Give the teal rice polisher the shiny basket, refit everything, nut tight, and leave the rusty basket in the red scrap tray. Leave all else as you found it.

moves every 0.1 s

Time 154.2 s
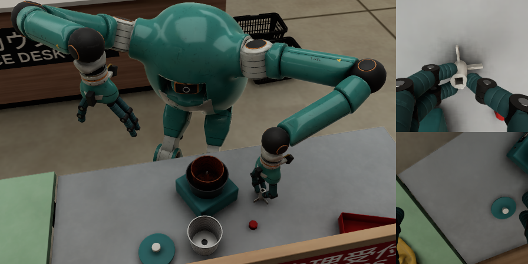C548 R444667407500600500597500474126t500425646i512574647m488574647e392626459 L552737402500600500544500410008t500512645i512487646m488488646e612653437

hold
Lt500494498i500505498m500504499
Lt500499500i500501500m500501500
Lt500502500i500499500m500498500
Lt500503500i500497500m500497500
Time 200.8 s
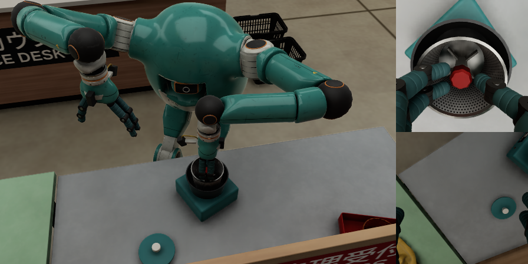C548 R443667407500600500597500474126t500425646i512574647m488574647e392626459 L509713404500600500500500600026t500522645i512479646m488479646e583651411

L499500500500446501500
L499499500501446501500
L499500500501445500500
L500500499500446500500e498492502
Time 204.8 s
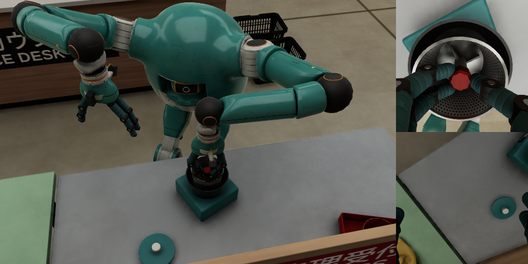C548 R443667407500600500597500474126t500425646i512574647m488574647e392626459 L508714404500600500400500498015t500516645i512484646m488485646e582646412

L500500499499555500500e499503499
L500500499500555499500
L500500500500554499500
L500500499499554500500e503503500
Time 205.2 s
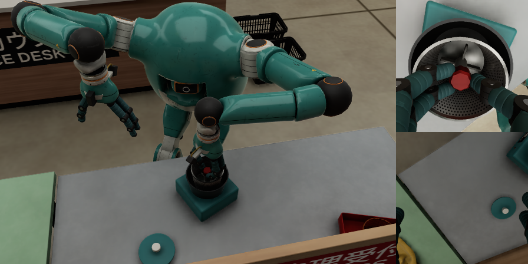C548 R444667407500600500597500474126t500425646i512574647m488574647e392626459 L508714404500600500430500572015t500516645i512484646m488485646e582648411

L500500499499554501500
L500500499499554500500
L500500499500554500500
L500500499500554500500e501501500
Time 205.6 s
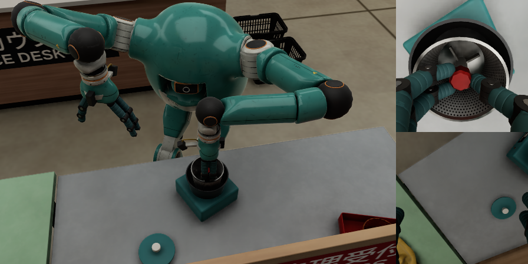C548 R444667407500600500597500474126t500425646i512574647m488574647e392626459 L509714404500600500504500600015t500517645i512484646m488486646e583651411

L500500499499555500500
L500500499499555500500
L500500499499554500500
L500500499499554500500e499504499
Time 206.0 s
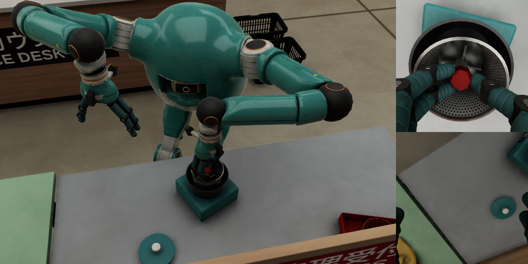C548 R444667407500600500597500474126t500425646i512574647m488574647e392626459 L509714404499600500576501565015t500517645i512484646m488486646e583652411

L500500499500551499500
L500500499500532499500
L500500500500511500500
hold
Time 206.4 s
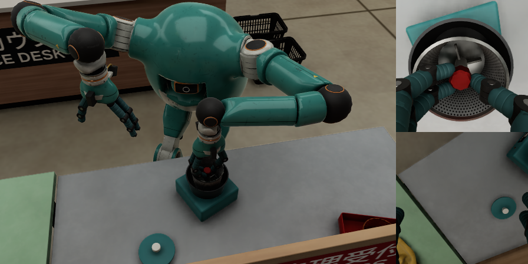C548 R443667407500600500597500474126t500425646i512574647m488574647e392626459 L509714404500600500595500531015t500517645i512484646m488485646e583653410

hold
Lt500492497i500507498m500506498
Lt500500501i500501500m500501500
L500499500t500502500i500499500m500499500
L500499500500496500500t500503500i500497500m500497500
L500499501500477500500t500503499i500497499m500497499e500496501
L500499501500457500500
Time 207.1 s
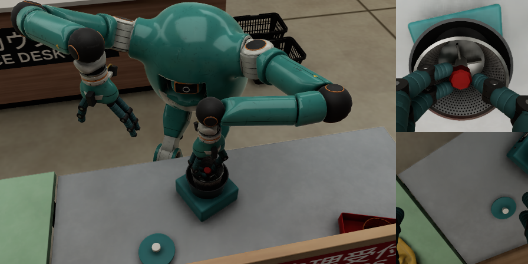C548 R444667407500600500597500474126t500425646i512574647m488574647e392626459 L509713404500600500589500545021t500520645i512482646m488482646e583653411

L499498501500448501500i500498500e499493502
L499499501500446501500t500501500m500498500
L500499501501446500500m500497501
L500500500501446500500t500501501i500499501e499495501
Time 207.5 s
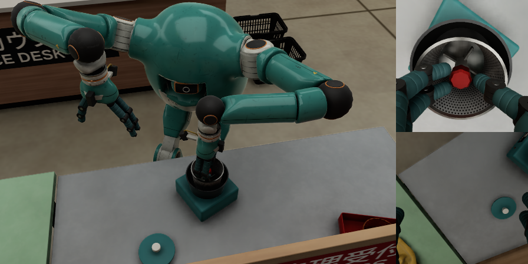C548 R443667407500600500597500474126t500425646i512574647m488574647e392626459 L509713404500600500530500595024t500521645i512480646m488480646e583651411

L499500500500445500500
L499500500500445501500i500499500
L499500500500446501500e499496501
L499500499500446500500
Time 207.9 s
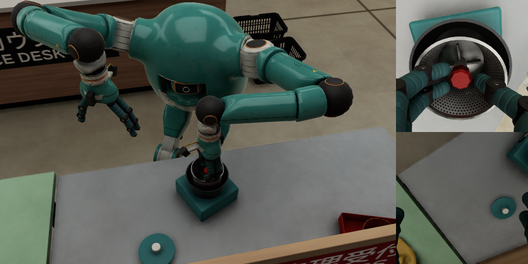C548 R444667407500600500597500474126t500425646i512574647m488574647e392626459 L508713404500600500450500587026t500522646i512479646m488479646e583649412

L499500500500446500500e498494501
L500500500501446501500
L500500499501446501500
L500500499500445500500e498494501
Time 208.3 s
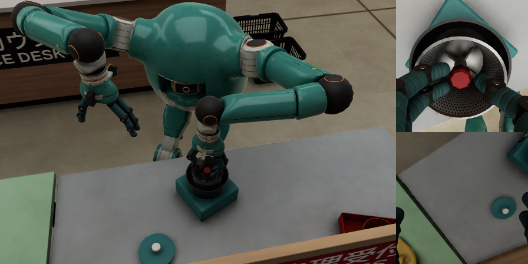C548 R444667407500600500597500474126t500425646i512574647m488574647e392626459 L508713404499600500403499522026t500522646i512479646m488479646e582647412

L500500499500446500500
L500500499500446500500
L500500499501445500500e499494502
L500500500501446501500
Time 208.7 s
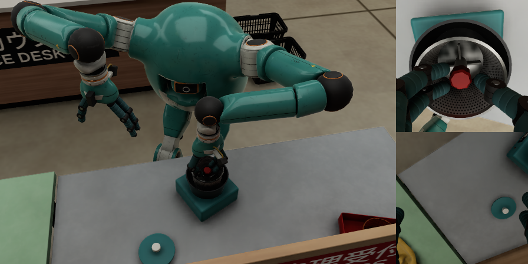C548 R444667407500600500597500474126t500425646i512574647m488574647e392626459 L508713403500600500417500444026t500522646i512479646m488479646e581645413

L500499500500446501500
L501499499500446500500e499494502
L501500499500446500500
L501500500500446500500
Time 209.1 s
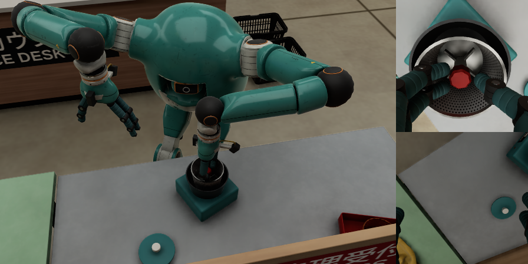C548 R444667407500600500597500474126t500425646i512574647m488574647e392626459 L508713403500600500484499401026t500522646i512479646m488479646e581642413

L501501500501445500500e499494502
L501500500501445501500
L500500500500446501500
L501501501500446500500e499494502
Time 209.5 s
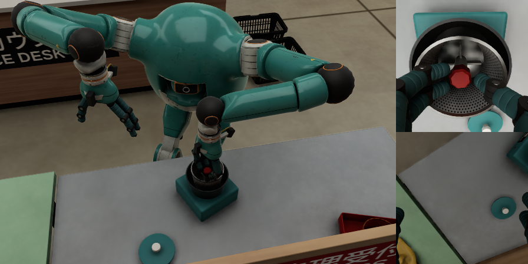C548 R444667407500600500597500474126t500425646i512574647m488574647e392626459 L509713403500600500562500422026t500522646i512479646m488479646e581640414

L501502501501446500500
L500501501501450501500t500495500i500504500m500504500
L500501500500468500500
L500501500t500494500i500504500m500505500
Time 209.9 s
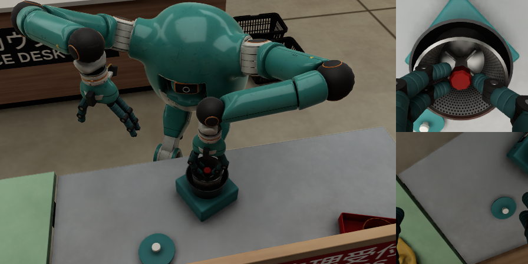C548 R444667407500600500597500474126t500425646i512574647m488574647e392626459 L509713403500600500598500478021t500519646i512481646m488481646e581639415

L500501500500498500500t500496500i500504500m500505500
Lt500500499i500504500
Lt500489496i500507498m500507498
Lt500479490i500514494m500513494
Lt500475488i500517493m500517493
Lt500478489i500515493m500515493
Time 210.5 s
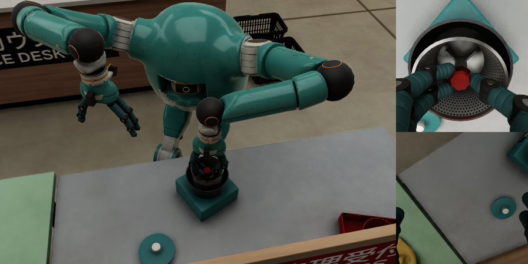C548 R444667407500600500597500474126t500425646i512574647m488574647e392626459 L509714403500600500598500480014t500516645i512484646m488485646e581639415

L500500500500503500500t500478490i500515494
L499500500500515500500t500479490m500515494
L499501500500529500500e499499500
L499502500500535500500t500478490
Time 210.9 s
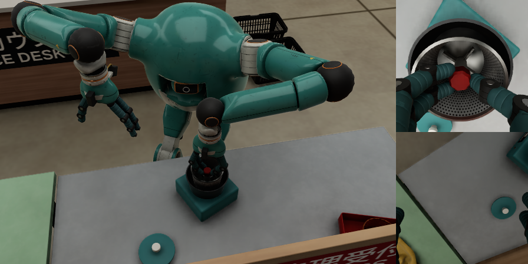C548 R444667407500600500597500474126t500425646i512574647m488574647e392626459 L509714403500600500591500458014t500516645i512484646m488485646e581639415

L499502500500536500500
L499502500500536500500
L499502500499536499500
L499502500499536499500
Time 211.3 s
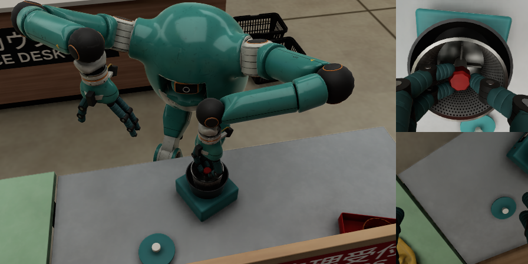C548 R444667407500600500597500474126t500425646i512574647m488574647e392626459 L509714403500600500556500417014t500516645i512484646m488485646e581641414

L499502500500536500500
L499502500500536500500e500502499
L499502500500536500500
L499502500500537499500
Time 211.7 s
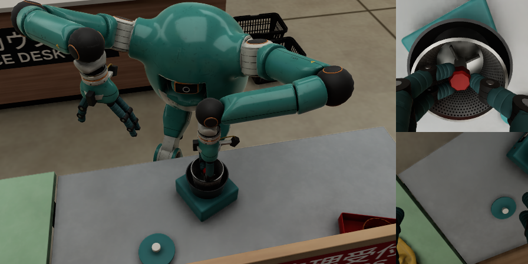C548 R444667407500600500597500474126t500425646i512574647m488574647e392626459 L509714403500600500505500400014t500516645i512484646m488485646e581642413

L499502500500537499500
L499502501500536500500e500502499
L499502501500536500500
L500502501499536500500
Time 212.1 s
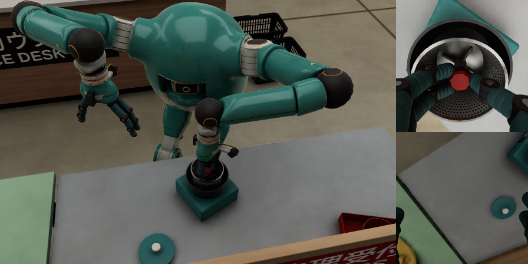C548 R444667407500600500597500474126t500425646i512574647m488574647e392626459 L508714403500600500452500412014t500516645i512484646m488485646e581643413

L500502501499536500500
L500503501500536500500
L500503501500536499500e499502499
L500502501500536499500t500479491
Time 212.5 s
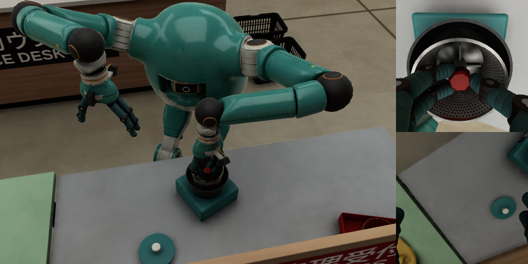C548 R444667407500600500597500474126t500425646i512574647m488574647e392626459 L508714403500600500413500450014t500515645i512484646m488485646e581645412

L500502501500536500500
L500503501500536500500
L500503501500536500500e500502499
L500503501500536500500
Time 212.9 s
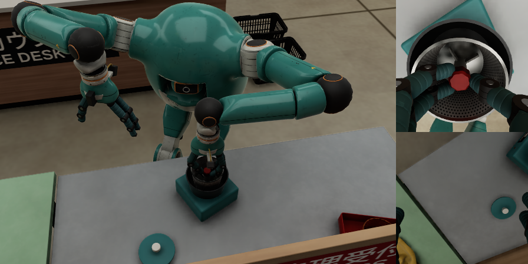C548 R444667407500600500597500474126t500425646i512574647m488574647e392626459 L508714404500600500400500502014t500515645i512484646m488485646e582646412

L501503501500536500500t500481491
L501503500500536499500
L501503500500536499500
L501503500500536500500e501502500
